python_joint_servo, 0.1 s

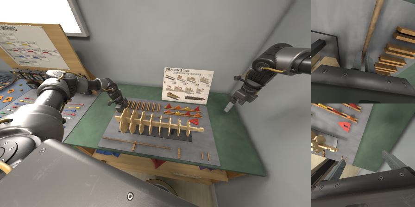R joints 110 18 -128 70 -66 29 -84, 641 -259 284, 0 0 -100, 71 -70 0, 110. L joints 79 50 -115 73 -47 14 38, 538 426 46, 5 -25 -97, 98 20 0, 11. Torso joints 884. Base. Camera 125 28 729, 63 23 -74, 34 -94 0
right.servo_j([1.923, 0.321, -2.237, 1.216, -1.158, 0.499, -1.472])
right.gripper.move(0.110)
left.servo_j([1.371, 0.874, -2.002, 1.282, -0.815, 0.241, 0.670])
left.gripper.move(0.011)
torso.move(0.884)
base.move(0.000, 0.000, 0.000)

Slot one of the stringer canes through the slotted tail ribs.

right.servo_j([1.923, 0.321, -2.237, 1.217, -1.157, 0.498, -1.472])
left.servo_j([1.473, 0.920, -1.983, 1.378, -0.922, 0.229, 0.693])
left.gripper.move(0.000)
